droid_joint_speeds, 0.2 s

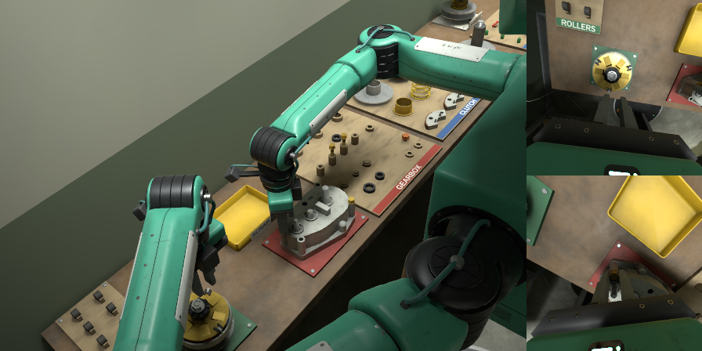R joints 86 5 -94 97 -94 86 -133, 477 108 79, 0 0 -100, 71 -71 0, 19. L joints 94 76 -87 127 -85 95 51, 438 360 175, 0 0 -100, -1 -100 0, 19. Torso joints 613. Base. Camera -32 628 880, 54 -51 -67, -75 -66 -10

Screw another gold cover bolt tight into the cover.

[0.01, -0.01, -0.01, -0.02, 0.02, -0.01, -0.84, 0.99, 0.00, 0.00, 0.00, 0.00, 0.00, 0.00, 0.00, 0.83, 0.000, 0.000, 0.000, 0.00]
